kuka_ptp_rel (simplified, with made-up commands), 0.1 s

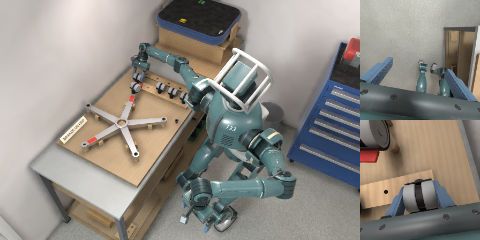R joints 117 119 -105 41 -76 90 -99, 76 -767 82, 45 17 -88, 37 -93 0, 52. L joints 132 37 -118 75 -59 98 -148, 508 260 368, 0 0 -100, 0 -100 0, 110. Torso joints 322. Base. Camera 895 559 1476, -44 -48 -76, -77 64 5

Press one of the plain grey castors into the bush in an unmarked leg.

R: PTP_REL {A1 0.11, A2 -0.16, A3 -0.10, A4 -0.25, A5 0.00, A6 -0.09, A7 -0.11}
R: GRIP(42.9)
